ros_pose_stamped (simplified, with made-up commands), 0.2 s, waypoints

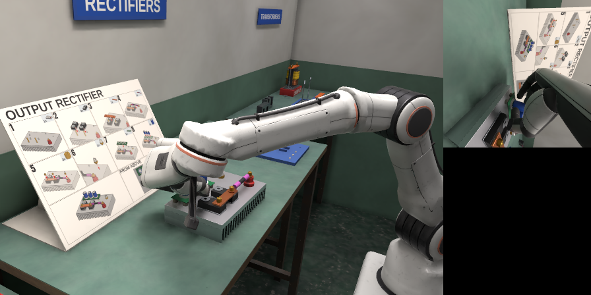R 579 303 69, 6 -78 -62, 99 14 -9, 15, tips 24 41 155, 24 93 157, 9 61 105, -14 57 93, -31 56 82. Base. Camera 155 950 476, 43 -83 -36, -87 -48 6
pose: {position: {x: 0.5786, y: 0.3033, z: 0.0693}, orientation: {x: 0.575, y: 0.694, z: -0.313, w: 0.299}}
gripper: {position: 0.0150}
thumb: {thumb_x: 0.0242, thumb_y: 0.0408, thumb_z: 0.1549}
index: {index_x: 0.0242, index_y: 0.0929, index_z: 0.1568}
middle: {middle_x: 0.0090, middle_y: 0.0613, middle_z: 0.1052}
ring: {ring_x: -0.0138, ring_y: 0.0574, ring_z: 0.0928}
little: {little_x: -0.0309, little_y: 0.0564, little_z: 0.0824}
base: {forward: 0.0000, left: 0.0000, turn_left: 0.000}

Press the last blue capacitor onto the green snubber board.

pose: {position: {x: 0.5784, y: 0.3033, z: 0.0694}, orientation: {x: 0.575, y: 0.694, z: -0.313, w: 0.299}}
gripper: {position: 0.0151}
thumb: {thumb_x: 0.0240, thumb_y: 0.0401, thumb_z: 0.1549}
index: {index_x: 0.0243, index_y: 0.0918, index_z: 0.1565}
middle: {middle_x: 0.0090, middle_y: 0.0615, middle_z: 0.1055}
ring: {ring_x: -0.0139, ring_y: 0.0574, ring_z: 0.0940}
little: {little_x: -0.0303, little_y: 0.0554, little_z: 0.0844}
base: {forward: 0.0000, left: 0.0001, turn_left: 0.000}
